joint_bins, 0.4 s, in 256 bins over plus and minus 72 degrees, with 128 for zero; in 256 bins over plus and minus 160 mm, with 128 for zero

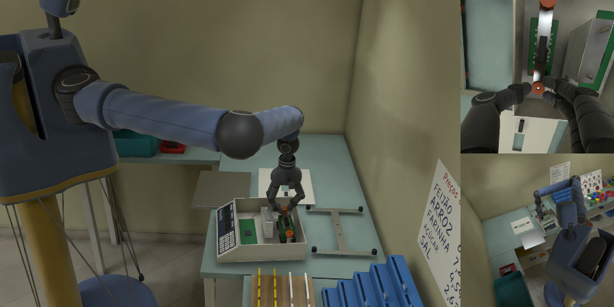R joints 99 63 -115 106 -72 -1 -25, 684 -474 85, 1 0 -100, -92 38 -1, 18, tips 0 -22 175, 15 17 176, -15 21 178. Torso joints 742. Base. Camera -79 -1553 1048, 39 78 -49, 89 -45 -1

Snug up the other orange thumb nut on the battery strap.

133 131 129 130 124 131 103 36 128 127 129 128 132 129 128 128 128 128 128 128 128
